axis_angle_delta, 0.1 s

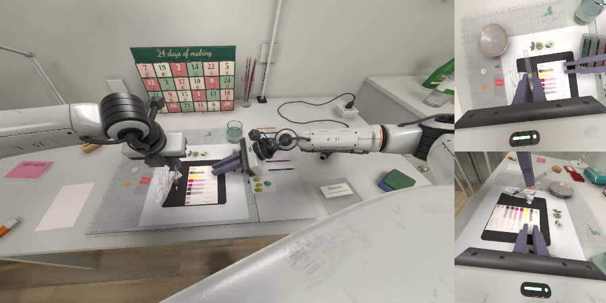R 447 -112 26, 30 77 -56, 93 -36 0, 14. L 473 15 92, 33 -11 -94, -32 -95 0, 12. Base. Head -22 49. Camera 142 -30 482, 61 -25 -75, -38 -92 0

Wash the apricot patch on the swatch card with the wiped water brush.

right position: -0.1 -0.1 -0.2; rotation: -0.72 0.68 0.13 0.4
left position: -2.6 -1.9 -1.2; rotation: 0.08 0.99 -0.15 0.2; gripper: 0.9
base: 0.0 0.0 0.0
